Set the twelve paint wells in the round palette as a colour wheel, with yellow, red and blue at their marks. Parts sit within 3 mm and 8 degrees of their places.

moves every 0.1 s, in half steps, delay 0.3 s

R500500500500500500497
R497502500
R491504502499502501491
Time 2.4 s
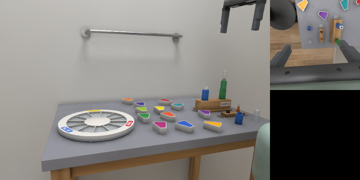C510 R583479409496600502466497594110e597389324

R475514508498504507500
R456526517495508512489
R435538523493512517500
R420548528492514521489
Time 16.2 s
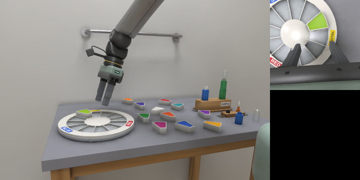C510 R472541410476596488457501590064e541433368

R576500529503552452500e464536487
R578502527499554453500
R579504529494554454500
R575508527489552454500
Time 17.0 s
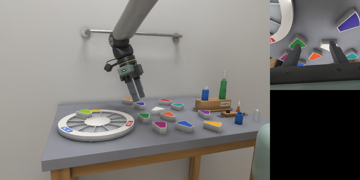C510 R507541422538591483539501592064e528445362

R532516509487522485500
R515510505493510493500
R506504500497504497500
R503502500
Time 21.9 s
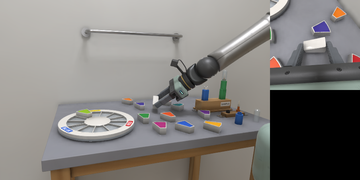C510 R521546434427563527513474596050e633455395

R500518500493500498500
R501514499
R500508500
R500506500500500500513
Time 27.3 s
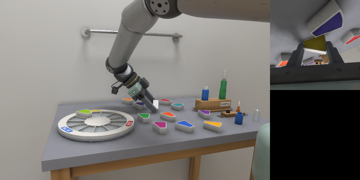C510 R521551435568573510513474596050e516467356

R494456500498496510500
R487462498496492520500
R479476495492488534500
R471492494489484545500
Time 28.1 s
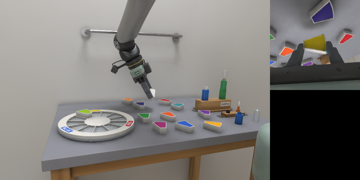C510 R515539434542590511509484598050e521446353

R461502492485480559500
R464502492485480559500
R464504492487480560500
R464504492488480559500
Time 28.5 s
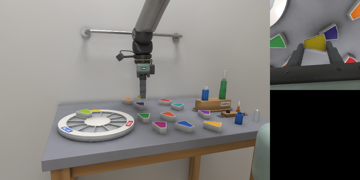C510 R507539432498600505498495600050e536430360

R464512492487480557500
R464520492485480556500
R469524493487484552500
R476524494489488542500
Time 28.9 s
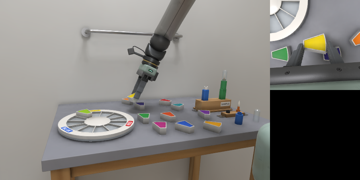C510 R498540430456589492483500599050e556426374

R485520498494492527500
R492516500496496514500
R499508499
hold
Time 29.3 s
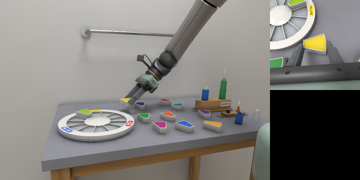C510 R492545428430569479472500596050e571438390

hold
R500512500501498499500
R500522500
R500524500
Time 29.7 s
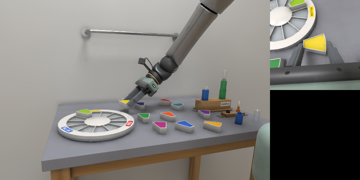C510 R492547428428566478471500596050e574442393

R500522500
R500516500
R500508500499500499512
R500504500
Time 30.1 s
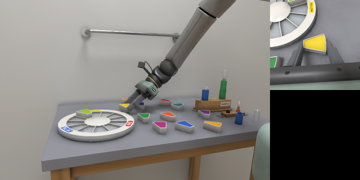C510 R492551428429566478470500595050e573445394

hold
hold
R500500500501500499500
R499500499503500495500
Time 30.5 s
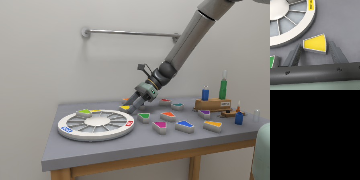C510 R492553428429567477470501595062e572447395

R497498497505500488500
R495496497505500479500
R490496498507500475500
R493498498507500478500
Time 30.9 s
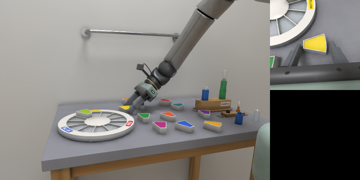C510 R491553428431569478470500595062e571446394

R496496498507500483500
hold
hold
hold
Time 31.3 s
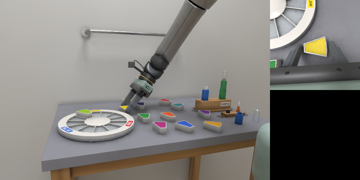C510 R490552428443580482470500595062e562441388

R500500500500500500460
R499498501500500500460
R499490501500500500460
R500478500500500500490
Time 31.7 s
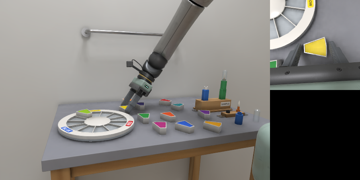C510 R490552428445582483470500595062e560440386

R496464496500500500490
R488454489500500500490
R467452475
R447458461
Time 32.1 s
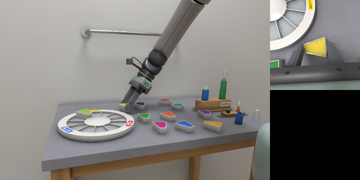C510 R490549428445582483470500595050e560438385

R427476448
R417496440
R425512443
R440518454
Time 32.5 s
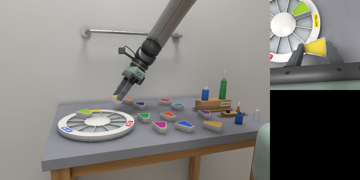C510 R481539421445582483470500595050e557432380

R462516472500500500500
R480510486
hold
R499500499
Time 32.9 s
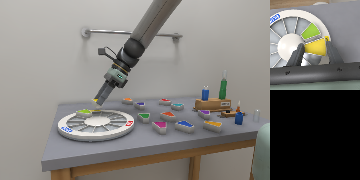C510 R465542410445582483470500595050e548433374

hold
R500500500
hold
R500506500
R500512500
R500518500
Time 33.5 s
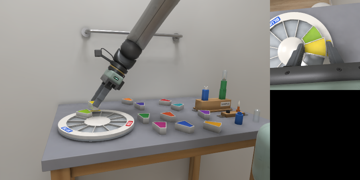C510 R464542409445582483470500595050e546434374

R500522500
R500522500
R500518500
R501512501
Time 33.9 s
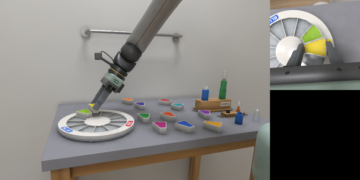C510 R464546409446582483470500595050e546436375

R501508501
hold
hold
R500502500500500500514
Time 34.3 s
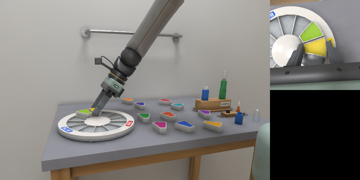C510 R464549409445582483470500595050e545438376

hold
hold
hold
R500498500
R500490500
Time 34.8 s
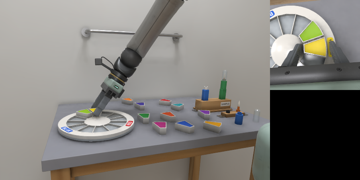C510 R464550409445582483470500595064e545439377

R500482500
R501474501500504500500
R504468504500510500500
R511468509500524500500
R519474515500540500500
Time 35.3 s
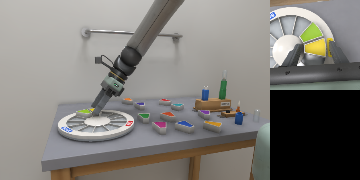C510 R464548409445582483470500595064e546438376

R524482521500556500500
R530490527500568500500
R532492527500572500500
R534492529500572500500
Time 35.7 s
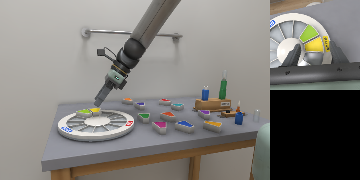C510 R466541411443582493488500599064e549430372

R532492527501572499500
R532494527500570497500e483486469
R532496527500570500500e470490463
R532498527500572500500e471498470
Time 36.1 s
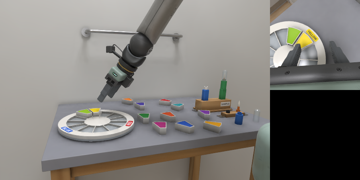C510 R473539417447582523541500591064e553423369

R534496529501572499500
R534500526501572499500
R534500526500572500500
R534502526500572500500
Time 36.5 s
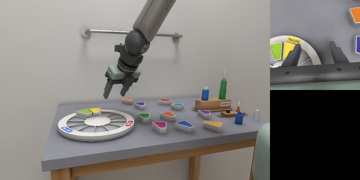C510 R481538423468582547583501556064e548421362

R534502526500572500500
R534504526499572499500
R534506526500572497500
R534506526501572499500
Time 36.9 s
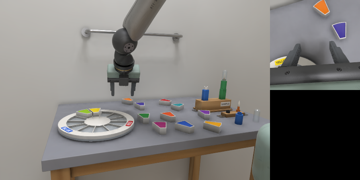C510 R489538429498582557600500503064e543425362

R533506525500572500500
R535508525500570500500
R535512525501570499500
R533514525501568499500
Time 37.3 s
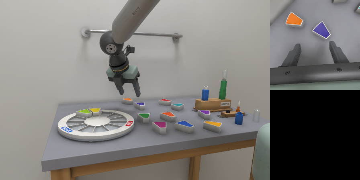C510 R496539435529582549586500449064e538435367

R529516520500560500500
R522516515500548500500
R515512511500530500500
R508508506500514500500
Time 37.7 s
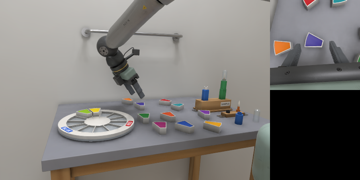C510 R504541440551582527547500412064e535450374

R503504503
hold
R500500500500500500500
hold
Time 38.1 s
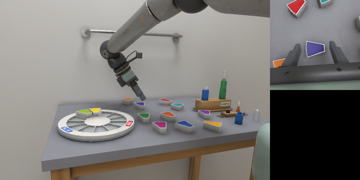C510 R507544442555582513523500403064e536460378

hold
R500508500
R499516501
R499524501
R500530500
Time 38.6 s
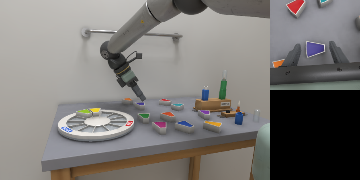C510 R507544443556582513522500403064e535460378

R500526500
R500516500
R500510500
R500506500500500500460
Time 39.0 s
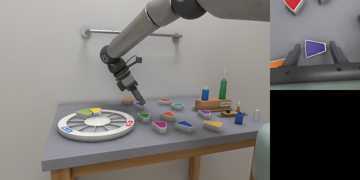C510 R507549443556582513522500403064e535464379

R500502500500500500460
R500500500500500500460
R500500500500500500490
R500498500500500500490
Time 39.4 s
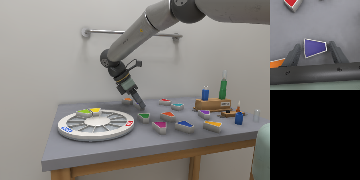C510 R507552443556582513522500403061e535465379

R500490500500500500490
R500478500
R499464496500496500500
R495456491500490500500
R486454478500476500500
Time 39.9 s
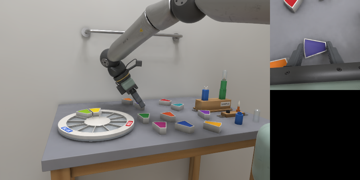C510 R507551443556582513522500403050e535465379

R478458466500458500500
R470468452500444500500
R465478443500434500500
R460484440500428500500
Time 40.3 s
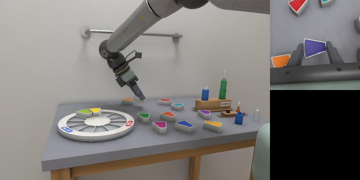C510 R506542440554582518532500405050e536454376

R461486438500426500500
R461490438499428499500
R461492438499428499500
R462496440500428500500
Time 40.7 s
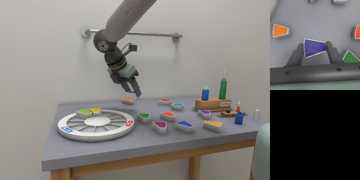C510 R498537429539582542573500432050e537435366

R461496438500428500500
R460500437499428501500
R460502437499428501500
R460504437500428500500
